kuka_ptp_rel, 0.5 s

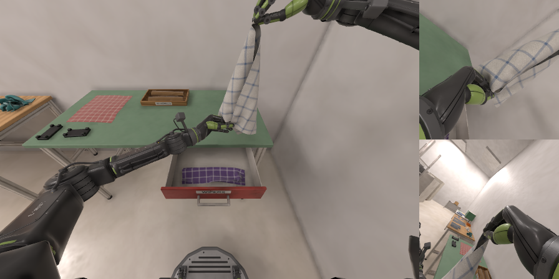R joints 126 36 -122 55 28 71 98, 555 -122 1386, 8 82 -56, 4 56 83, 0, tips 13 44 124, 20 50 125, 3 49 126, -12 47 122, -28 49 110. L joints 58 31 -73 97 1 -5 152, 533 -84 1076, -6 -100 -1, -100 6 0, 0, tips 13 -42 125, 20 -53 126, 4 -50 125, -12 -47 122, -28 -49 109. Torso joints 448. Base. Head 0 45. Camera 106 -1 1419, 70 0 -71, 0 -100 0

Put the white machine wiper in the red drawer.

R: PTP_REL {A1 -0.05, A2 -0.04, A3 0.01, A4 -0.10, A5 0.01, A6 0.04, A7 0.01}
L: PTP_REL {A1 -5.26, A2 4.46, A3 4.64, A4 9.46, A5 -1.75, A6 -7.79, A7 -1.20}
L: GRIP(0.5)
